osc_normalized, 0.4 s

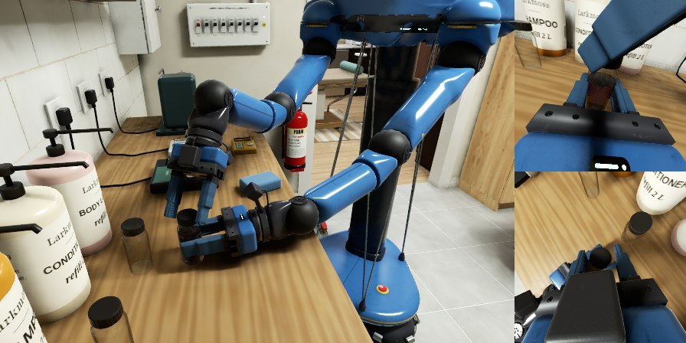R 859 -80 104, 61 19 -77, 31 -95 0, 51. L 862 -83 46, 76 -64 -7, -64 -76 0, 42. Camera 1172 309 423, -72 -53 -44, -59 81 -1

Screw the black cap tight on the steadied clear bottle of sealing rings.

[0.000, 0.003, -0.001, 0.001, -0.010, 0.592, 0.76, 0.000, 0.000, 0.000, 0.000, 0.000, 0.000, 0.30]
